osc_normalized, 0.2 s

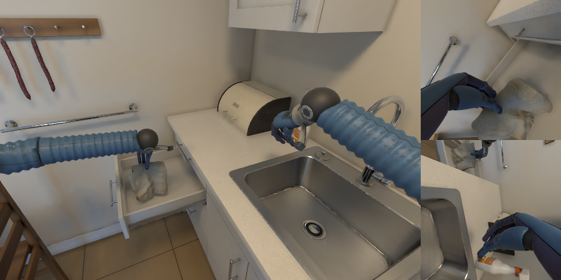R 909 -206 1087, 47 -24 -85, 45 89 0, 18, tips 15 25 144, 23 58 142, 6 58 142, -11 58 138. L 860 396 845, -5 15 -99, -71 -70 -7, 1, tips 15 -35 144, 23 -51 142, 6 -51 142, -11 -47 138. Camera 241 -167 1457, 80 31 -51, 36 -93 0

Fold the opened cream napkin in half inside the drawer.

[0.000, 0.000, 0.000, 0.000, 0.000, 0.000, 0.70, 0.000, 0.000, 0.000, 0.000, 0.000, 0.000, 0.000, 0.000, 0.000, 0.000, 0.000, 0.000, 0.000, 0.000, 0.000, 0.000, 0.000, 0.000, 1.00, 0.000, 0.000, 0.000, 0.000, 0.000, 0.000, 0.000, 0.000, 0.000, 0.000, 0.000, 0.000]
